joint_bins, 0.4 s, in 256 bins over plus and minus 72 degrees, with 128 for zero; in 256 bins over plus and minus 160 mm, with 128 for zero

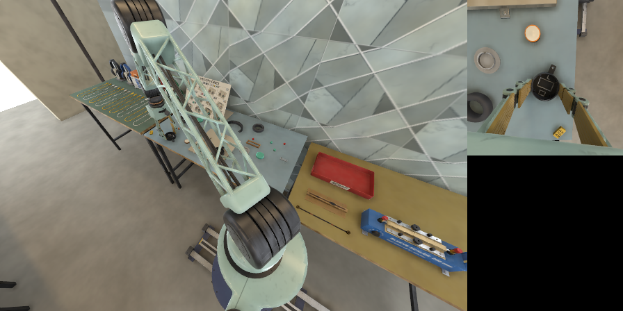R joints 23 58 80 0 42 167, 877 -364 37, 0 0 -100, 17 98 0, 77. Torso joints 205. Base. Camera 20 143 792, 34 -57 -75, -86 -52 0

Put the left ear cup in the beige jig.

130 122 136 128 126 102 109 128 128 128 128
